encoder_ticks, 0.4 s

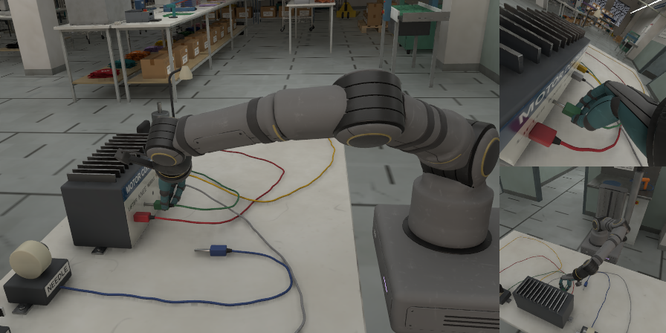R joints 129 -60 116 80 13 56 105, 588 -16 59, 32 -4 -95, -12 -99 0, 10, tips 13 29 104, 17 53 105, 3 50 105. Torso joints 526. Base. Camera 296 739 477, 15 -90 -40, -99 -14 -4
3521,1366,3368,2964,2196,2681,3241,10,13,29,104,17,53,105,3,50,105,526,0,0,2048

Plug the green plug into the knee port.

3532,1360,3371,2945,2198,2688,3240,0,15,49,96,17,39,100,4,44,102,526,0,0,2048
